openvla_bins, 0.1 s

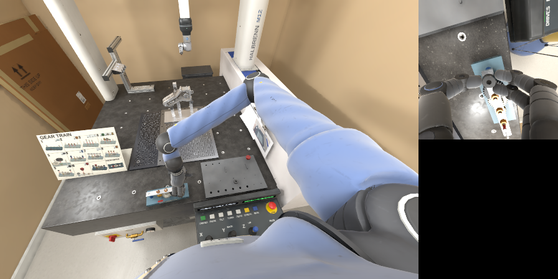R -154 267 837, 0 66 76, -14 75 -65, 21, tips 0 -23 158, 15 21 160, -15 19 159. Base. Camera 872, 0 -66 -75

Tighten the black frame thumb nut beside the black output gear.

127 128 128 128 104 101 34 128 128 128 128 128 128 128 128 128 128 128 128
